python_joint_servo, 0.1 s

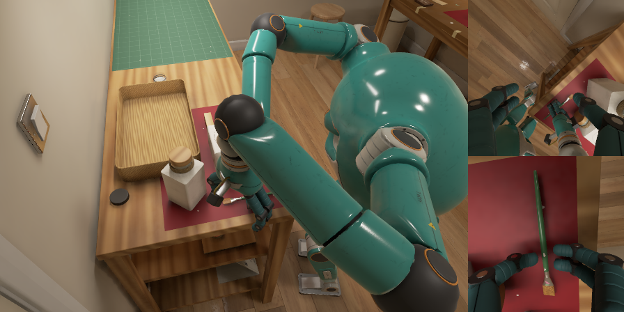R joints 143 9 -104 84 -62 62 168, 370 176 807, -1 -1 -100, -27 96 -1, 20, tips 0 -20 129, 12 18 131, -12 18 131. L joints 137 106 -83 118 -64 103 14, 390 353 1016, 0 0 -100, 87 -49 0, 85, tips 0 52 145, 12 -50 146, -12 -51 147. Torso joints 366. Base. Camera 359 691 1542, 8 -67 -74, -99 -12 0
right.servo_j([2.497, 0.162, -1.822, 1.469, -1.083, 1.078, 2.926])
right.gripper.move(0.020)
right.move_thumb(0.000, -0.020, 0.129)
right.move_index(0.012, 0.018, 0.131)
right.move_middle(-0.012, 0.018, 0.131)
left.servo_j([2.388, 1.856, -1.447, 2.064, -1.118, 1.802, 0.247])
left.gripper.move(0.085)
left.move_thumb(0.000, 0.052, 0.145)
left.move_index(0.012, -0.050, 0.146)
left.move_middle(-0.012, -0.051, 0.147)
torso.move(0.366)
base.move(0.000, 0.000, 0.000)

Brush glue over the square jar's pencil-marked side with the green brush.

right.servo_j([2.486, 0.153, -1.832, 1.467, -1.093, 1.065, 2.929])
right.move_thumb(0.000, -0.019, 0.129)
left.move_index(0.012, -0.051, 0.146)
left.move_middle(-0.012, -0.051, 0.146)
